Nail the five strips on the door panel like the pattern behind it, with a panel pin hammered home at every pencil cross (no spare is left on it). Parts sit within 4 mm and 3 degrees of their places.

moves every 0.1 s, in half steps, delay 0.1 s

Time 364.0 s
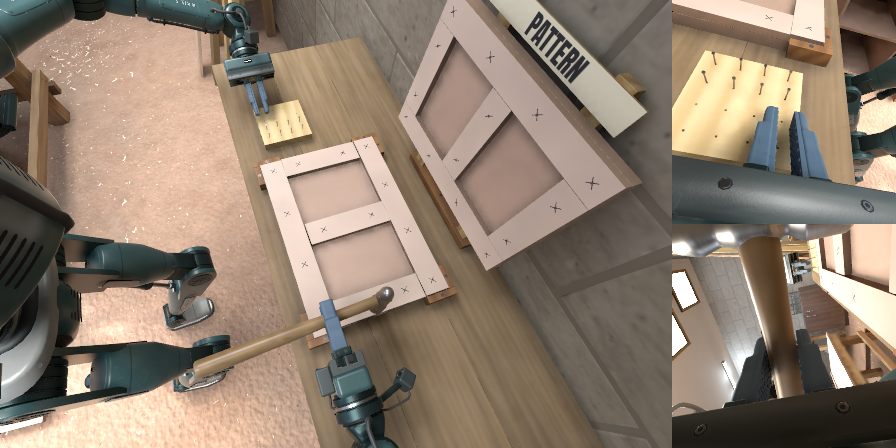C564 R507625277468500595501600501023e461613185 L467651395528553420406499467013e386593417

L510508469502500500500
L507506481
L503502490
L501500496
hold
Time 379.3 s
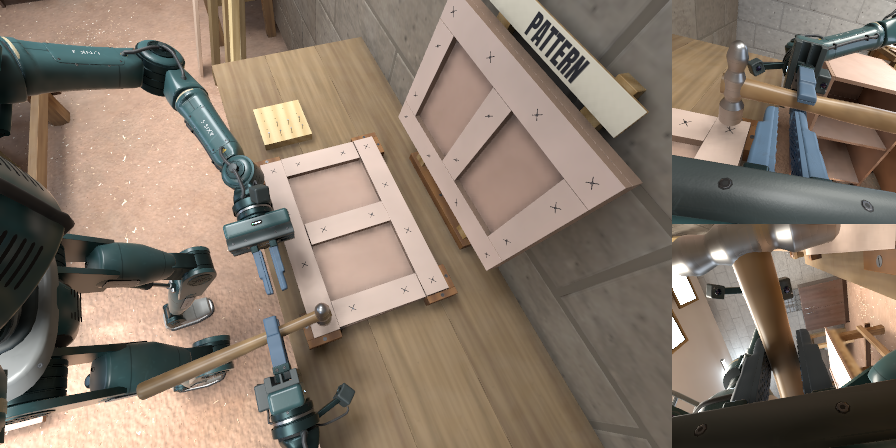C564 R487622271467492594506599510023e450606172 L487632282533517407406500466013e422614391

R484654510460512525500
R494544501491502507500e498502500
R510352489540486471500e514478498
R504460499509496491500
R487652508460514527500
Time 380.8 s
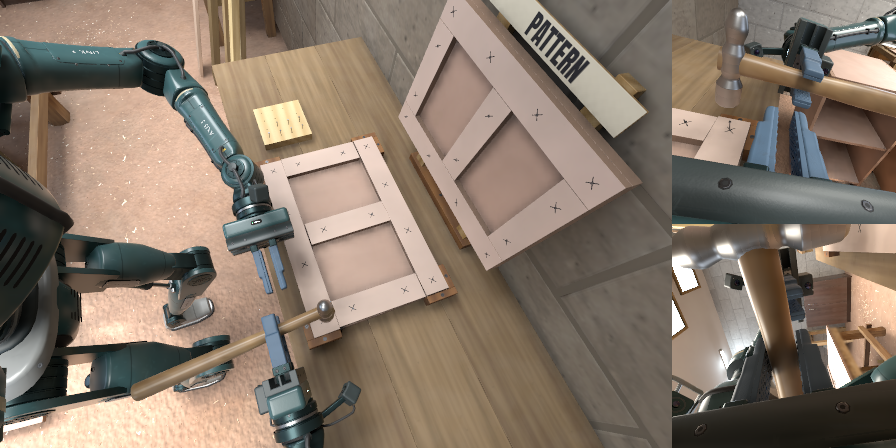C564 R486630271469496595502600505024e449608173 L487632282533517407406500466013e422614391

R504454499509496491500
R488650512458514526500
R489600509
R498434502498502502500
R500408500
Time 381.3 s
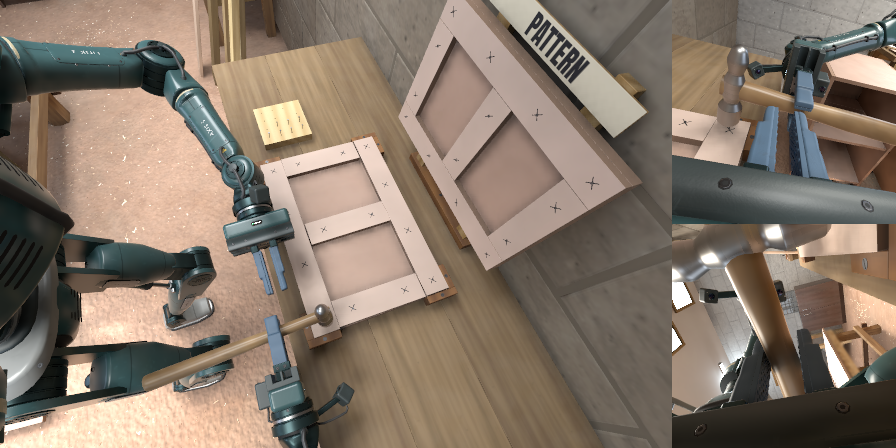C564 R486627272470501596499600499023e449604171 L487632283533517407406500466013e422614391

R500458500505500495500
hold
hold
R486434486518490488500
R475406476525484483500
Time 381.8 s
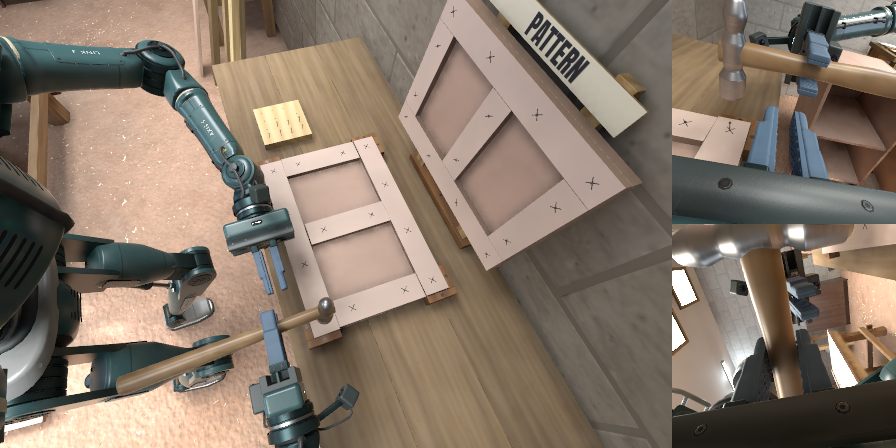C564 R486621272470498595501600502023e448601170 L487632283533517407406500466013e422614391

R497554504487496508500
R520694533453512536500
R507548509490502511500
R482346471539490469500e492442473
R491462493507498491500
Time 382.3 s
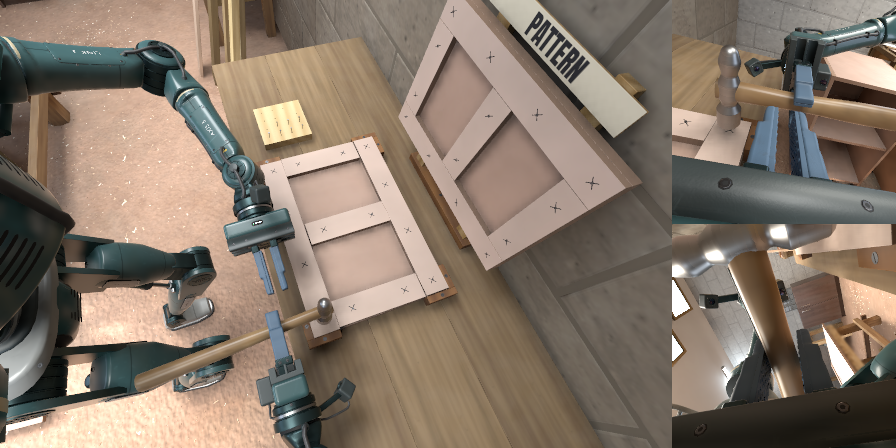C564 R485623271466498594499600501023e449601170 L487632283533517407406500466013e422614391

R516656531462512527500
R507546509491502509500
R482348471538488471500
R491460491507498491500
R516656529460512527500
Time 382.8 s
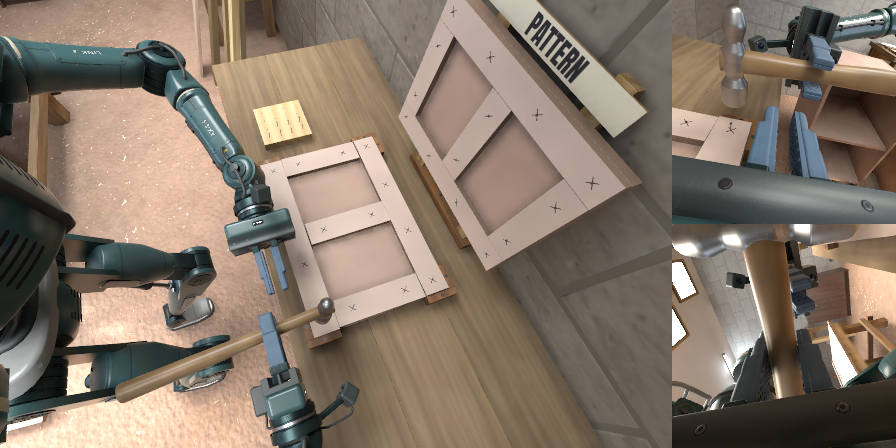C564 R484619270465498594503600504023e449601170 L486632283533516407406500467013e422614391

R507548509491502509500
R482348473538488473500e492444473
R491458491509498491500
R516654529462512527500
R507546509491502509500
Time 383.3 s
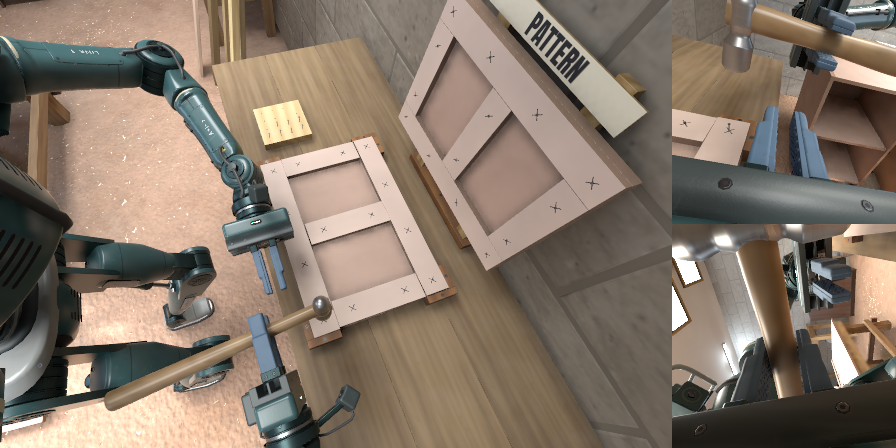C564 R484626272467501594498600498023e450606173 L486632283533516407406500466013e422614391

R482346471538488471500
R489458490507496491500
R514656528462512527500
R507546509491504509500
R482346471538488471500
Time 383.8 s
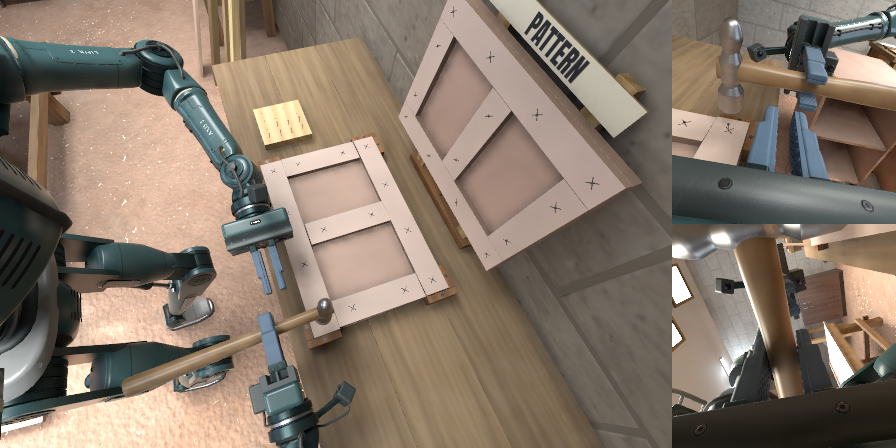C564 R486634274469504595493600493024e449606172 L487632283533517407406500466013e422614391

R491460493505496493500
R516654529462510527500
R507546507493502509500e505514509
R482346471540490471500e492444473
R491460493509498491500e497482490
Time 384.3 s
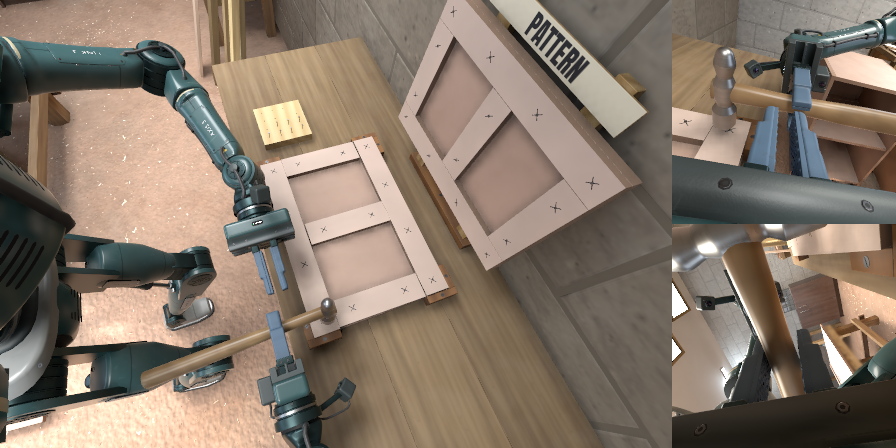C564 R485624271466499594499600501024e449601170 L487632283533517407406500466013e422614391

R514652528462510527500
R507544507493502509500
R482346471538490471500
R491454491507498491500
R516654532460512529500
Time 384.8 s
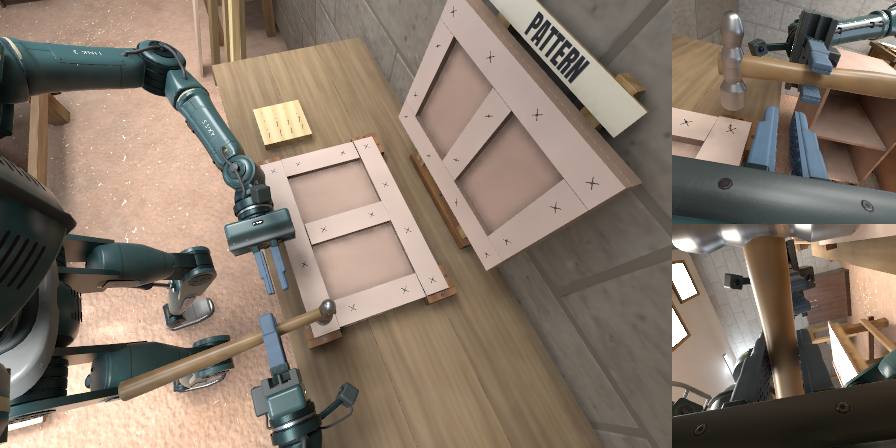C564 R484620270466499594504600503023e449602170 L486631283533516407406500467013e422614391

R518594527470510528500
R502418502499502496500
R493396491505498493500
R497452495505498493500
hold
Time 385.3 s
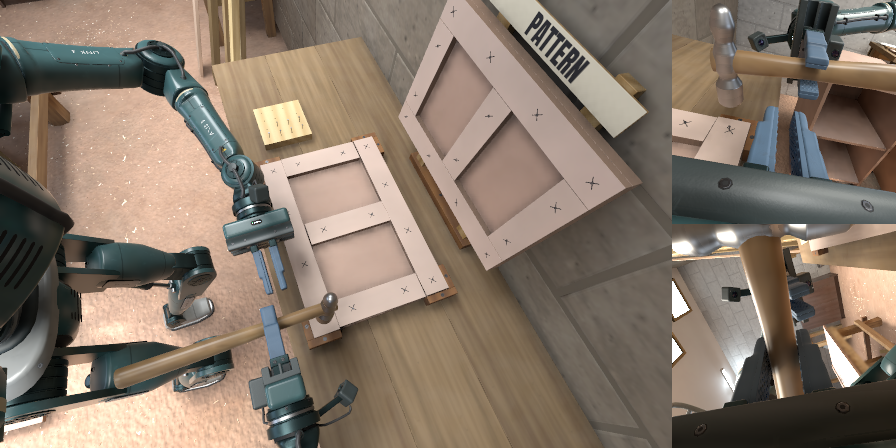C564 R485621273469505595495600492023e450600170 L487632283533516407406500466013e422614391

hold
R484444482520492487500
R478422469531486480500
R500564500493498507500
R522698533457510534500e522572542
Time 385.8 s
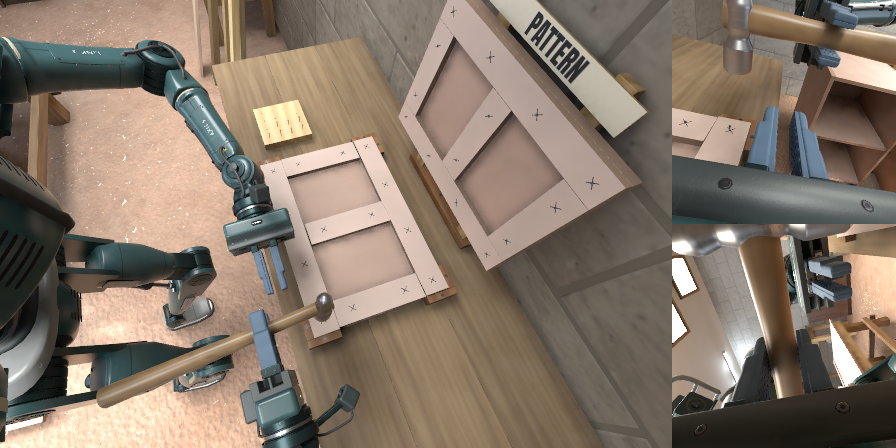C564 R484619270465501594499600499023e449600170 L486632283533516407406500466013e422614391

R505550509491502509500
R482348471537492469500
R491462493505498493500
R514654530460508527500
R507542507491502507500
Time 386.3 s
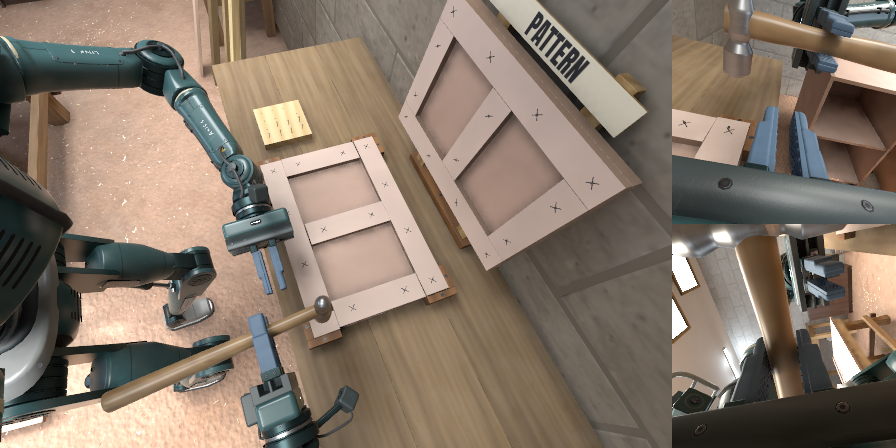C564 R485633273467507594489599489024e450606173 L487632283533517407406500466013e422614391

R482346471538492471500
R491460491507498493500
R514652528464508527500
R507544509493502509500
R482346473537492469500
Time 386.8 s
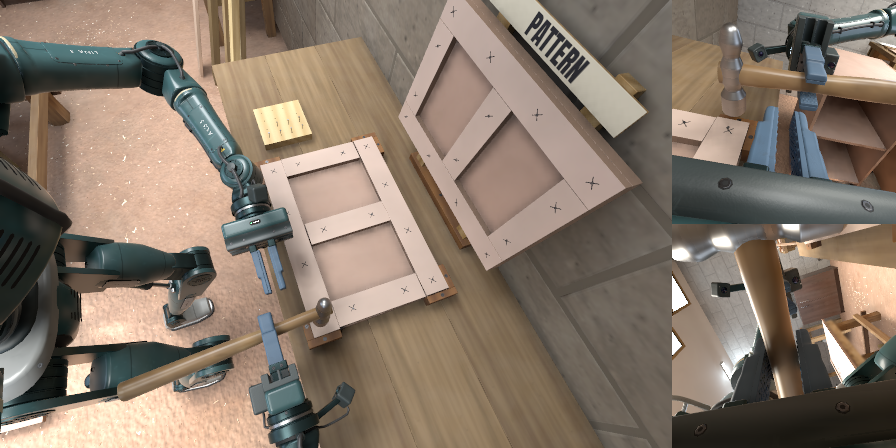C564 R486630272467504594491599493024e450606172 L487632283533517407406499466013e422614391

R491460493505498493500e501474490
R516654529464508527500
R507544507493500509500
R480346471538490471500
R489458490507498491500
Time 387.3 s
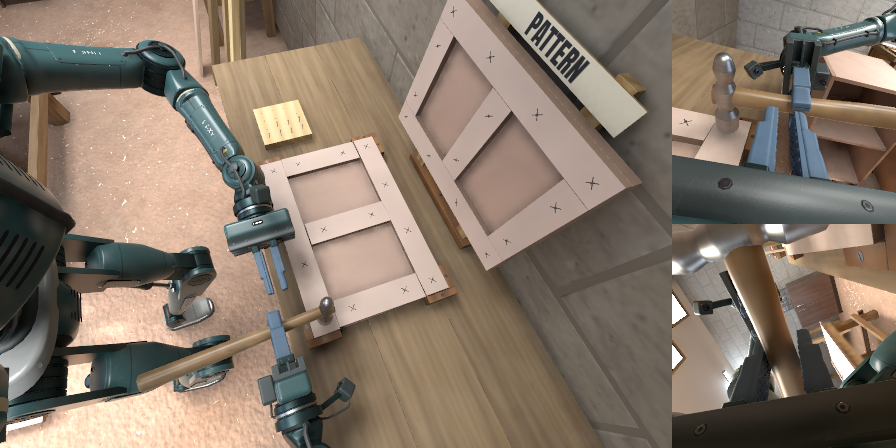C564 R485624271465502594494600496024e449600170 L487632283533517407406500466013e422614391

R516654529464508527500
R507544509495502509500
R482346473537492469500
R491458493505498493500
R516650529462508527500
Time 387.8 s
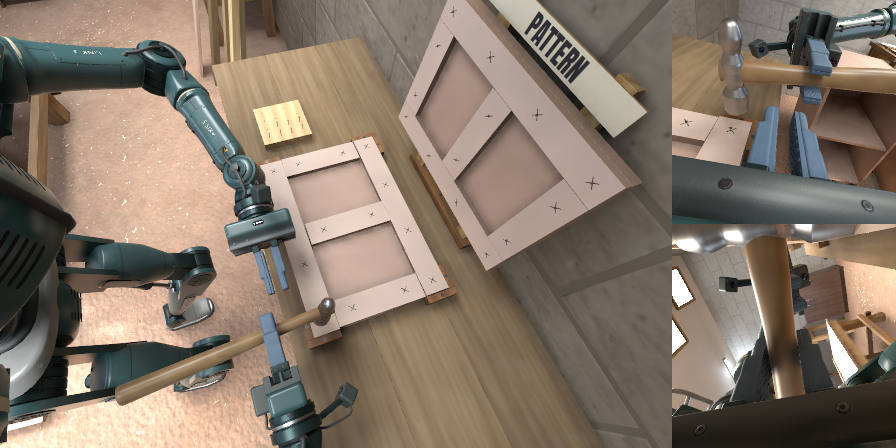C564 R483615269464498593502600503023e449601170 L486632283533516407406500467013e422614391

R507548509493502509500
R482346471539492469500e488436468
R489458490505498493500
R516648529464508525500
R507544509495502509500
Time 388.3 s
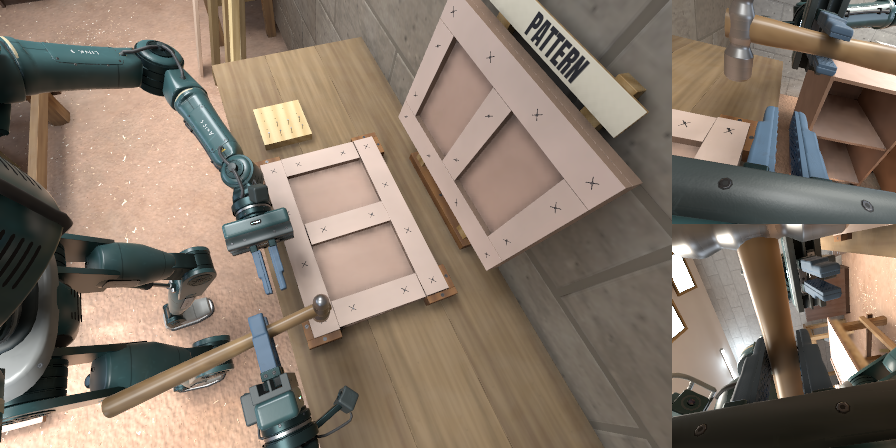C564 R484627272466505594494600492023e450606173 L486632283533516407406500466013e422614391

R482344471539492469500
R489454490507498491500
R516654531462508527500
R516596527473508520500
R496418499504502486500
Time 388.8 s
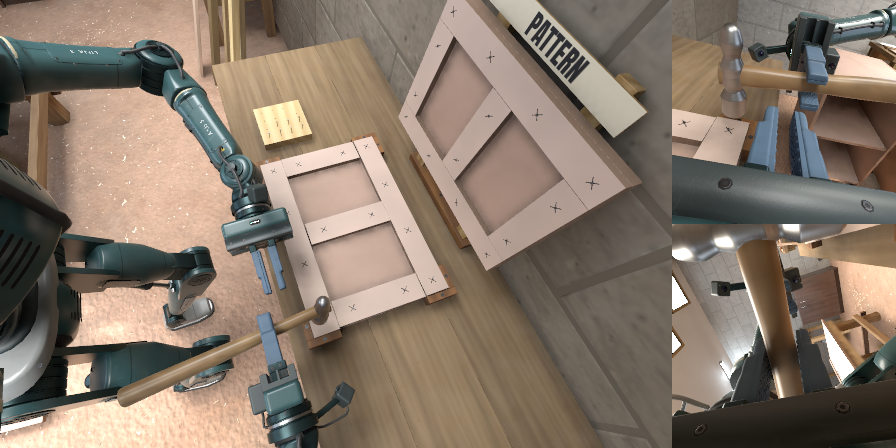C564 R486636274467508594488598487025e450607174 L487632283533517407406500466013e422614391

R486392488508500483500
R493450495
hold
R500498500502498498500
hold
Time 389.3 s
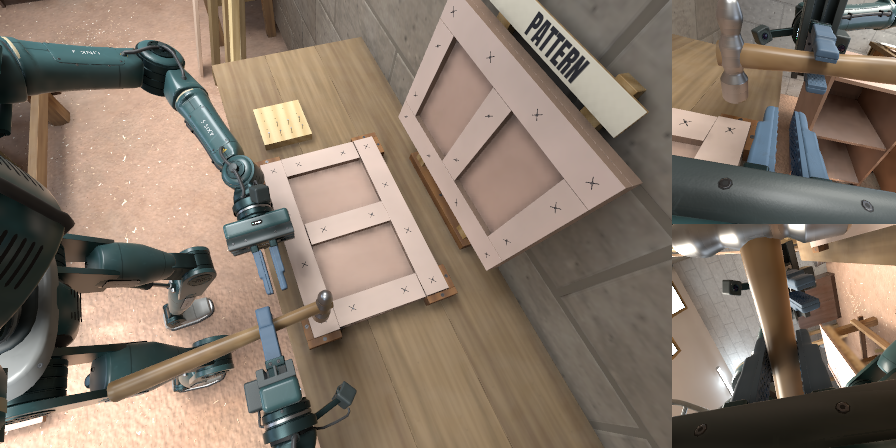C564 R484621272468507594497600491023e449600170 L487632283533517407406500466013e422614391

hold
R492446485516496490500
R487426476522494487500
R508568501488504514500e508524513
R528698530458512541500e524582544
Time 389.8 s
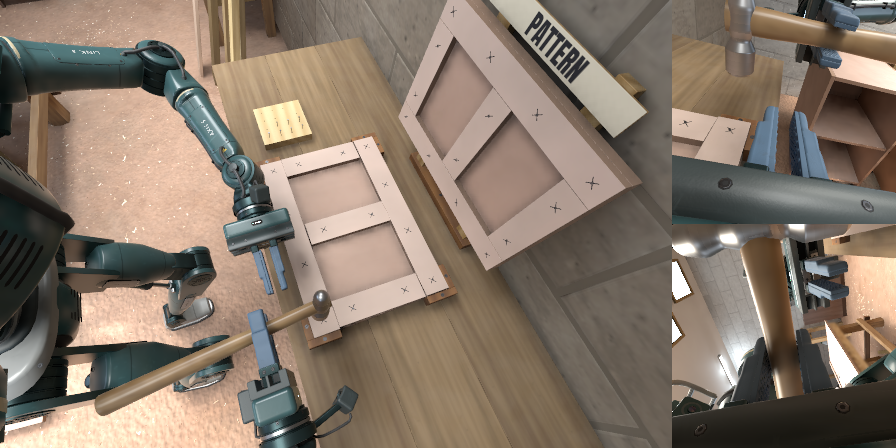C564 R483613270466502594501600499023e448599169 L486632283533516407406500467013e422614391

R507546509493502509500e507522511
R477348475533492466500e482434467
R489458492505498491500e495478489
R518652527468508530500e519566537
R509546509494502511500
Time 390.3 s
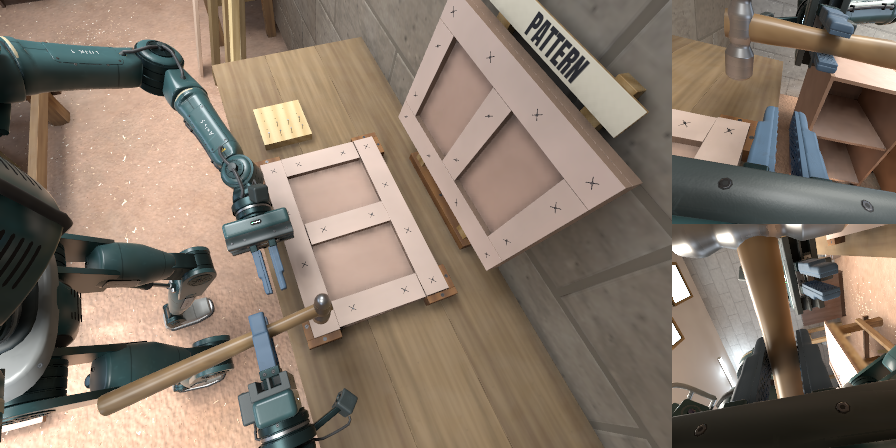C564 R484627272468508594492599489023e450605172 L486632283533516407406500466013e422614391

R480344473533490466500
R487458492503498490500
R516654527468508530500
R509546507496502512500
R479346475535490467500
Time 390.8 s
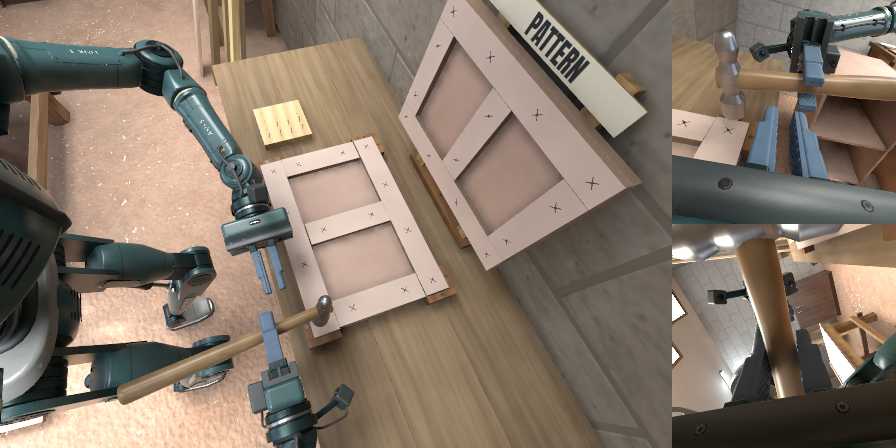C564 R486631273468507595488599489024e449605172 L487633283533517407406499466013e422614391

R489458492503498490500
R516648527466508529500
R507542507494502511500e507516509
R479348475535492467500
R489460492505498491500
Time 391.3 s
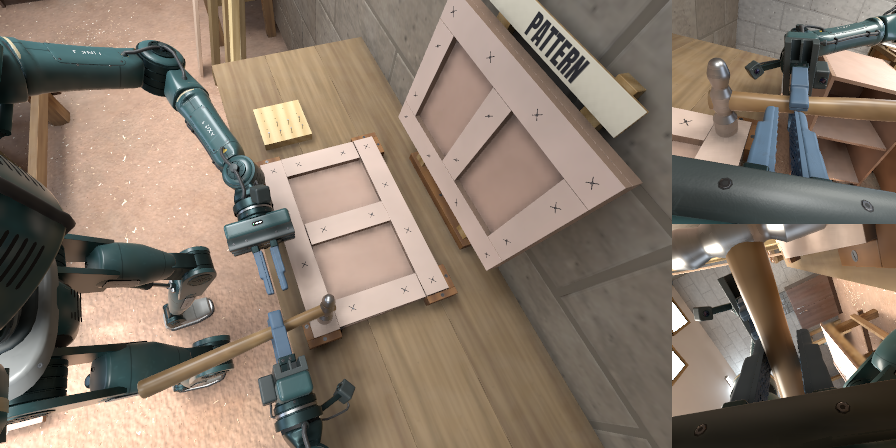C564 R484618270467503594497600496023e448598169 L487632283533517407406500467013e422614391

R518652527468508530500
R509544507494502511500
R480346473533492466500
R487460492503498490500
R516654527468508530500
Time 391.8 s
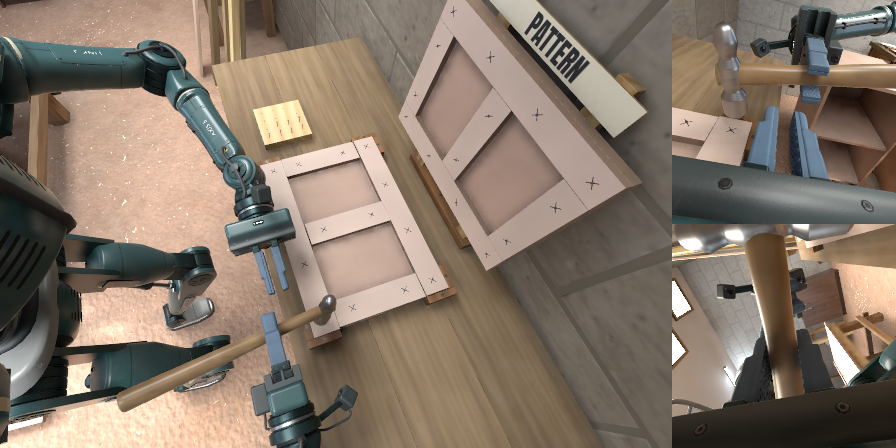C564 R484620270468506594497600493023e448599169 L486631283533516407406500467013e422614391

R509546509494502511500
R479344475533490466500e487428466
R489456492503496490500e500470488
R519652525466508529500
R509546507495502509500
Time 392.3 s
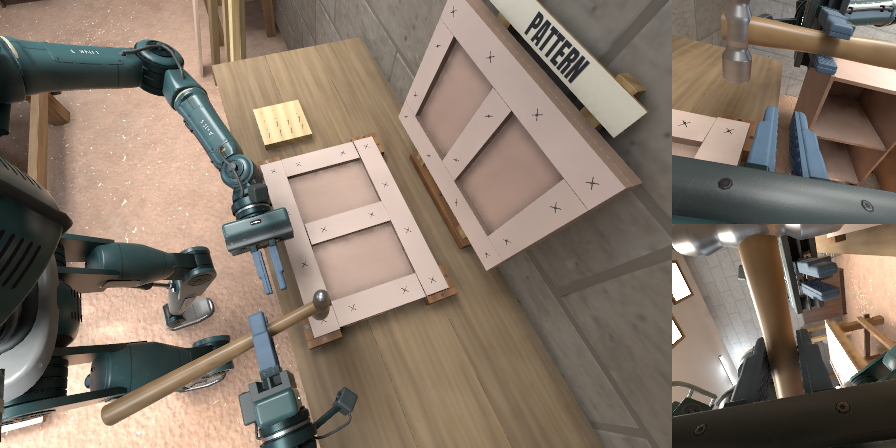C564 R486633273468511594487598485023e450605173 L486632283533517407406500466013e422614391

R479348475535492469500
R489460492503498492500
R516654527466508529500
R509546509494502511500
R479346475535492467500
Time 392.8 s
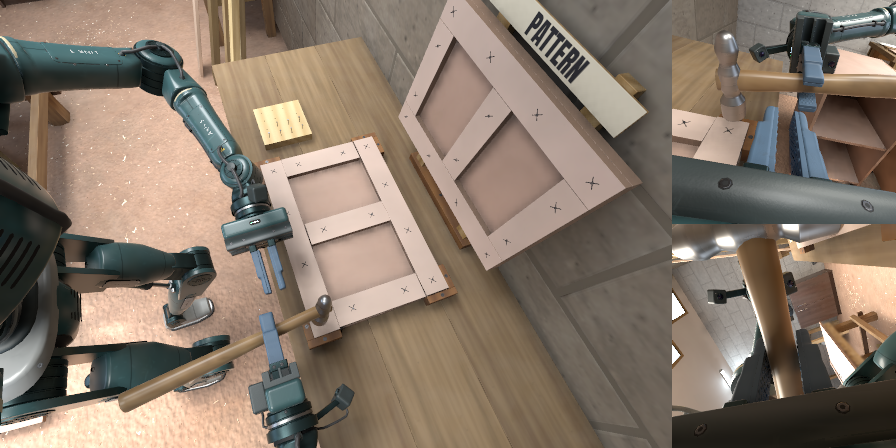C564 R486631273468507594488599489025e449606172 L487633283533517407406499466013e422614391

R489460492503498490500
R518652527466508529500
R509542507495502509500e507514509
R477348475533492468500
R489456492505498491500
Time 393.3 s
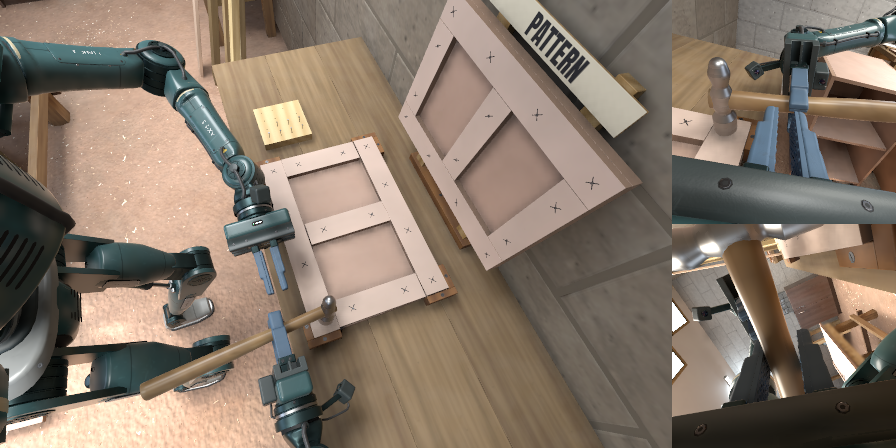C564 R484618270467503594497600496023e448599169 L487632283533517407406500467013e422614391

R518656527465508531500
R517590521479508519500
R490414497507502477500
R480394487510498475500
R491454495
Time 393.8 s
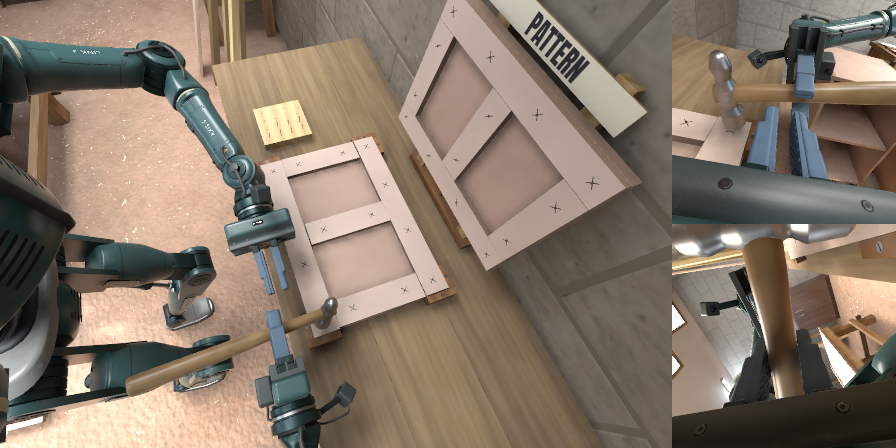C564 R484622272470511595496599488023e448598169 L487632283533516407406500467013e422614391

hold
R502498500
R498488498505500497500
R494450487521494493500
R493438479529490494500
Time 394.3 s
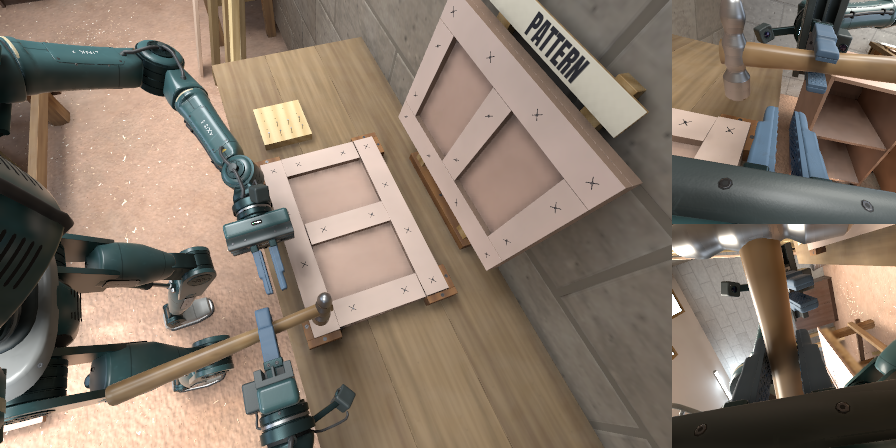C564 R484619271469507595498600492023e448598168 L487632283533517407406500466013e422614391

R511576508490500517500
R525696536455510536500
R505548511491502509500
R482350471537492469500
R491460491505498493500
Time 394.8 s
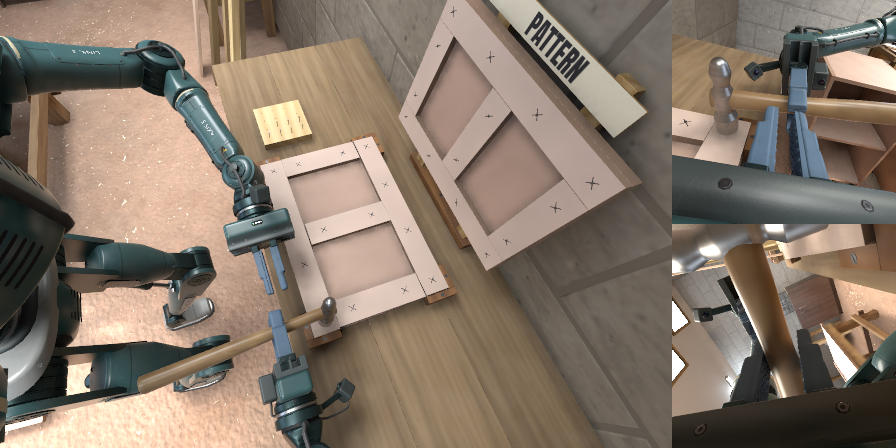C564 R486626272468504595491599492024e448601170 L487632283533517407406500466013e422614391

R514646528462508525500
R507542511493502509500e507516509
R484352473538492471500e488438468
R491460491507498493500
R514650528462508525500
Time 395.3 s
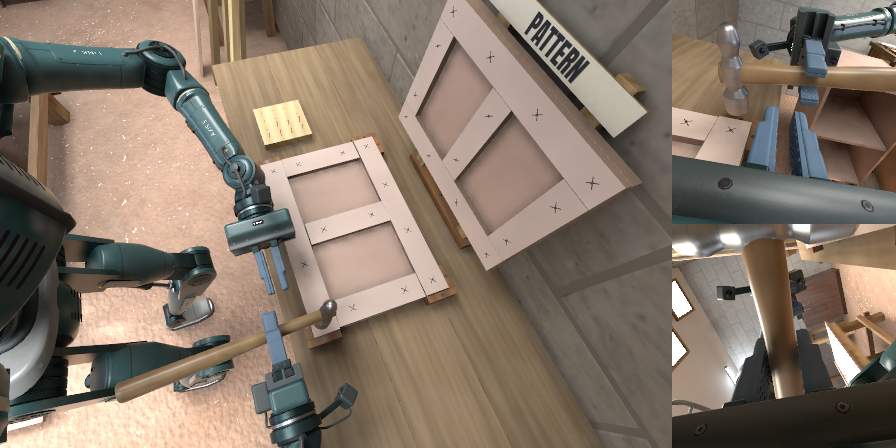C564 R484616270466501594498600499023e448600170 L486632283533516407406500467013e422614391

R507546509493502509500
R484350471538492471500
R489456490505498493500
R516652532460508527500
R513588524474508514500
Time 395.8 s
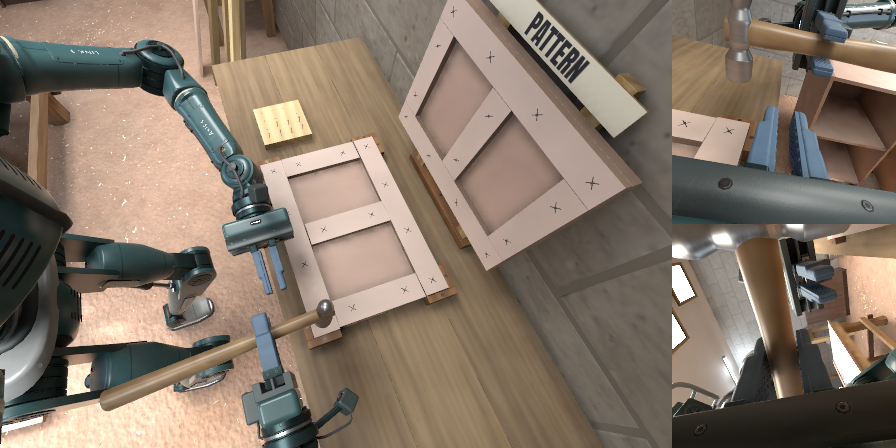C564 R485627272468508594491599489023e450606173 L486632283533516407406500466013e422614391

R491414495507502477500
R480390485514500476500
R491450495
R502494500504498499500
hold
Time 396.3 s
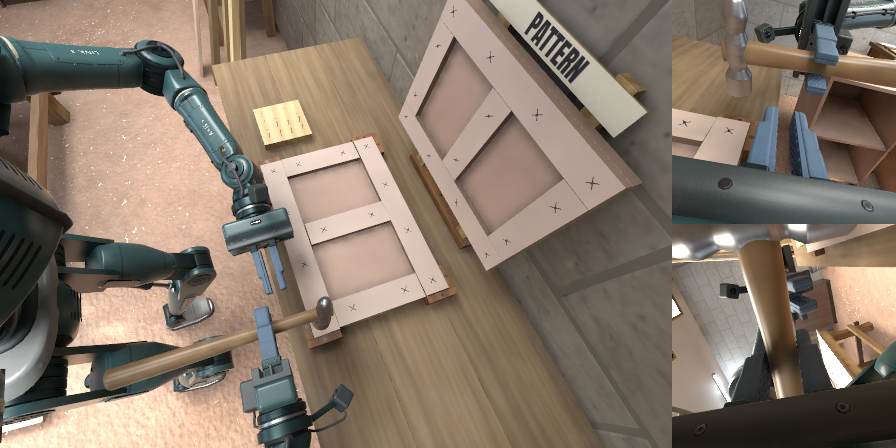C564 R484621272471510595497599489023e448599169 L487632283533517407406500466013e422614391

hold
R503500506 L497500524506500503500
R506500513503500496500 L493502551514500504500
R508500517 L491502580521500507500
R508500517502500498500 L488502597525500510500
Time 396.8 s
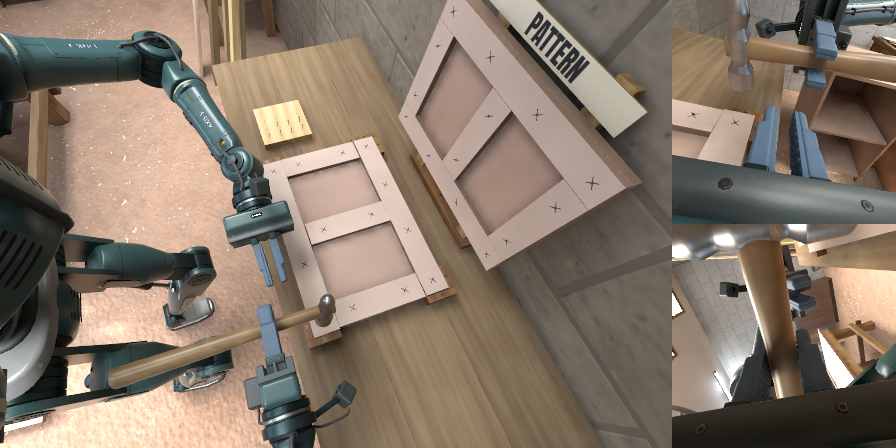C564 R485621274470509595498600490023e449602170 L486632290533523408406500466013e420606399

R507502521 L487502605527502510500
R509502523502500498500 L485504607527502508500e461426549
R512500528505500497500 L487504609525500508500e456438542
R512502530 L487504607523500507500
R512502532502500498500 L487504609519500507500
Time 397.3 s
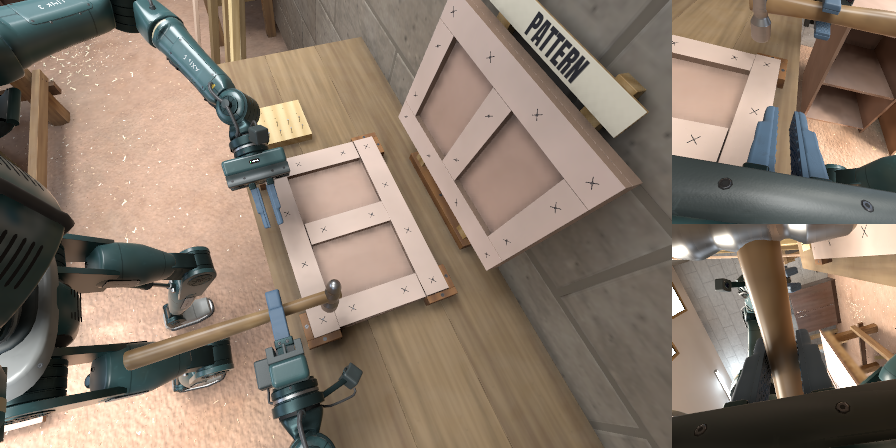C564 R488622281470507595499600492023e453608176 L482633319530547417406500466013e408588411

R514502530504500499500 L487504609513500506500
R514504532 L489504609510502503500
R514504532505500497500 L489506608508502503500
R514502532 L489506606
R513502534504500499500 L489506608500500500500e460500511
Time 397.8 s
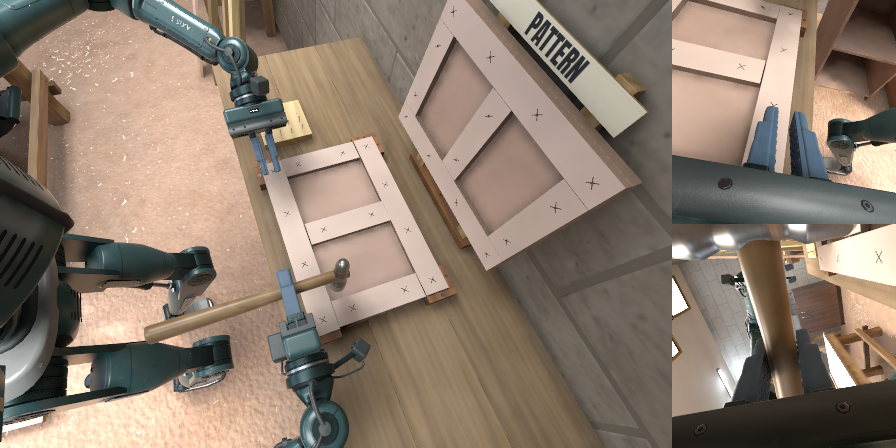C564 R492623290469504595500600495023e457615183 L478634352527557422406500467013e394587417

R514502532504498499500 L489506606496500499500e469498508
R514502530 L488506603496500499500
R512502528503500496500 L488506603496500499500
R510502528 L489506608
R511502526504500499500 L489508606496500499500
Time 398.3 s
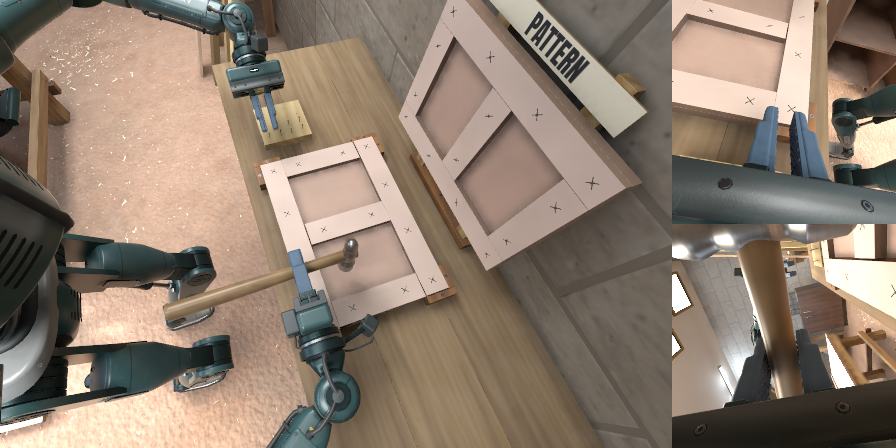C564 R495624298468502595500600498023e461619191 L475636377528554420406499466013e387587418

R511502524 L489514604496500497500
R507502519502500498500 L490536587
R506500515 L494554570498500500500
R506500513502500498500 L496558542
R506500513 L499552522
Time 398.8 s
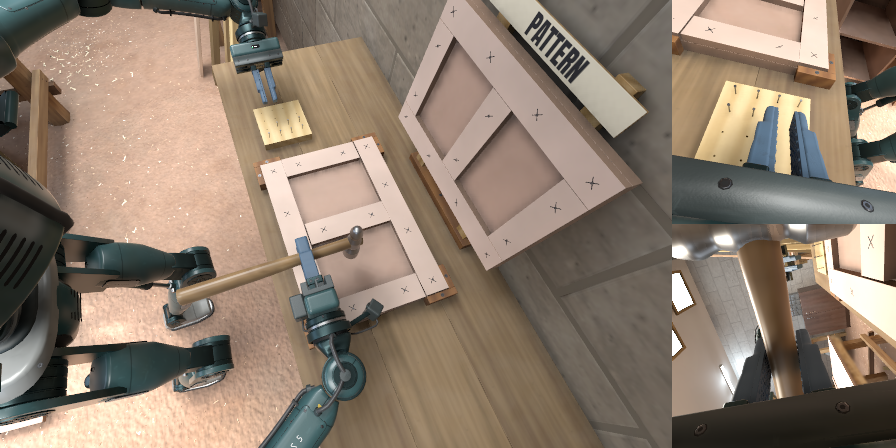C564 R497625303468500595500600500023e464622196 L473644401528551419406499467013e393593416

L499530508
R500498502
hold
R500498500
L501500496
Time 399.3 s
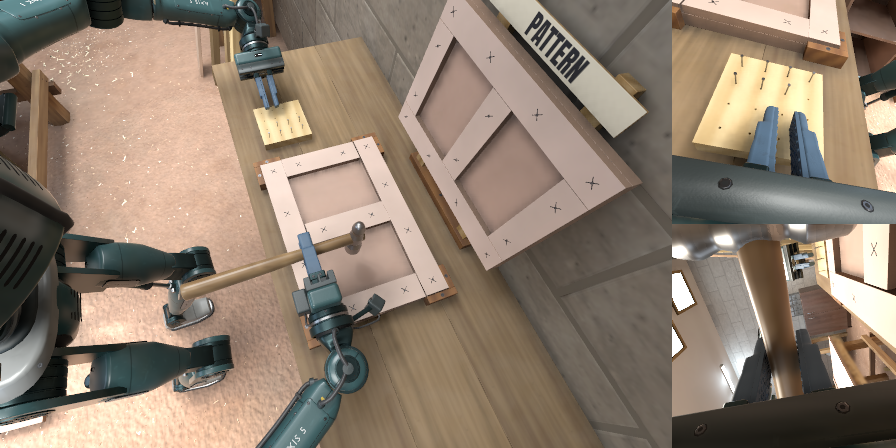C564 R498625305468500595500600500023e464622197 L472650403528552419406499467013e394595415

L506504483e500494500
L511508467e500498500
L514510460498500498500e502502500
L513512462
L510508469
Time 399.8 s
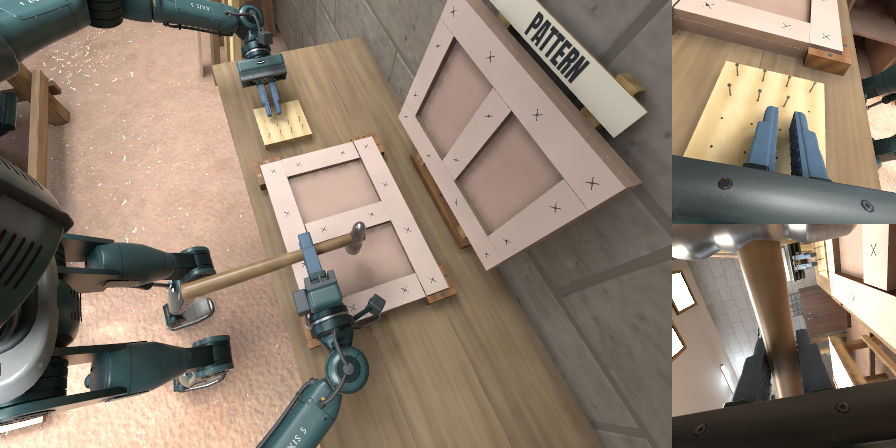C564 R498625305468500595500600500023e464622197 L475652396528551419406499467013e395595415

L507506479
L503502490
hold
hold
L500500500500500500487
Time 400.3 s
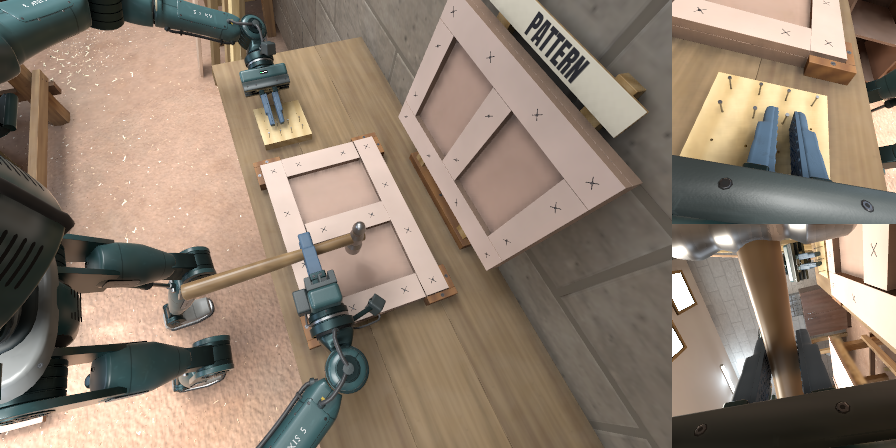C564 R498625305468500595500600500023e464622197 L476653392528551419406499467013e395595415

hold
hold
hold
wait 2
L500480500500500500507
L501458496
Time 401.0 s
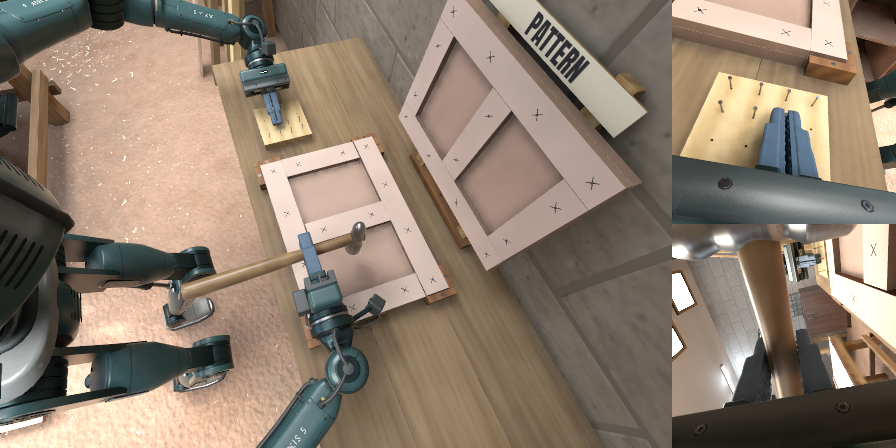C564 R498625305468500595500600500023e464622197 L476652392528551419406499467002e395595415

L505450478
L508458457
L514474427
L519490406500500500507
L522498398
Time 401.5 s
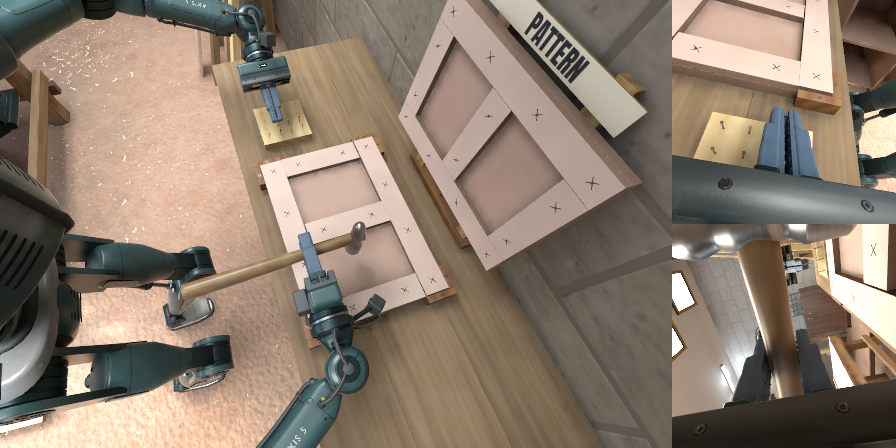C564 R498625305468500595500600500023e464622197 L480643377528551419406499467003e393592416

L520500398498500500500e523500493
L521500396
L520500398498500500500
L518500398496500499500
L518500398496500497500
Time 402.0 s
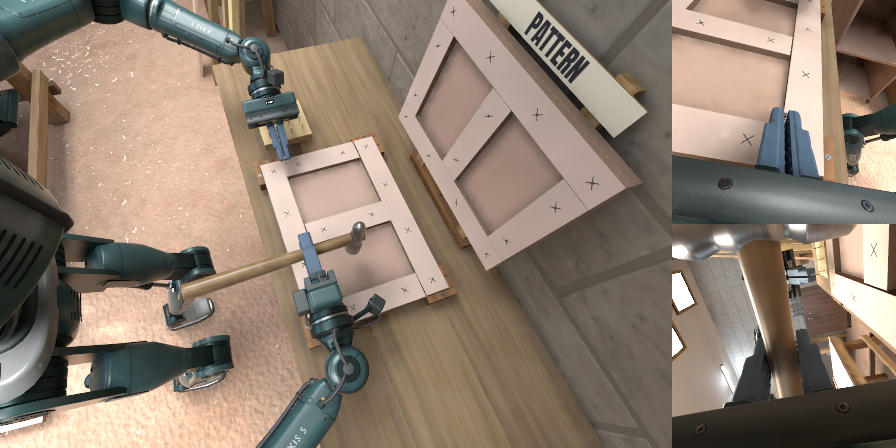C564 R498625305468500595500600500023e464622197 L485643350528550418406499467003e401593413

L519500396496500497500
L519500396496500497500e548504476
L518498398494500497500e555500471
L518498400e555508465
L520502400496498499500e556508461
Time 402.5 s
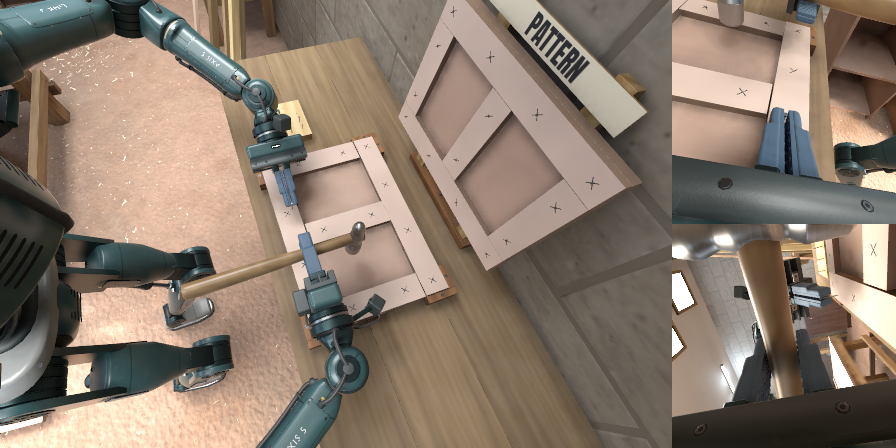C564 R498625305468500595500600500023e464622197 L490643324529546416406500467003e415595406

L521506406e554510457
L521510422e548510458
L519518438e540512461
L513524467e522514475
L504526488
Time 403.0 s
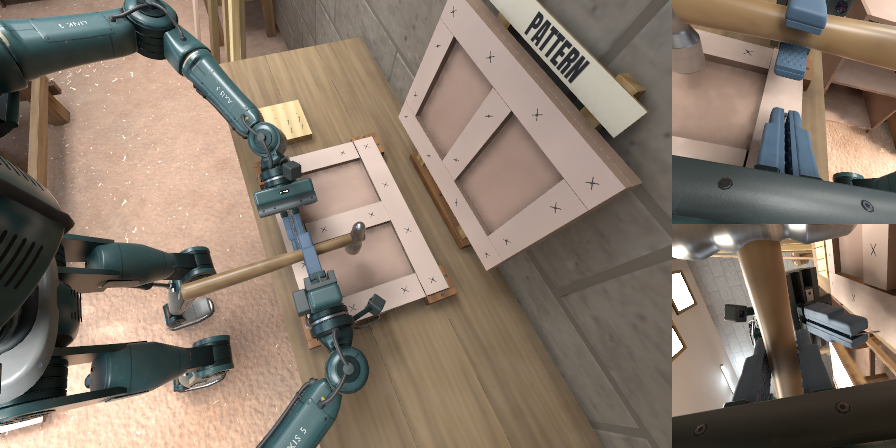C564 R498625305468500595500600500023e464622197 L496646303530545416406499467003e426598396

L500518498
L500512500
L498510502
L498510502
L498508502500500500507
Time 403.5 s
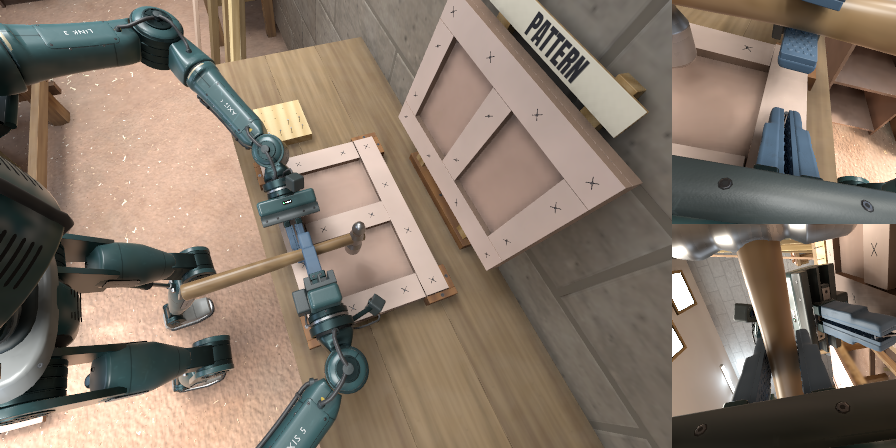C564 R498625305468500595500600500023e464622197 L496649302530544416406500466003e426601395

L498508502
L500510502
hold
L500510502
L498510500502502500507
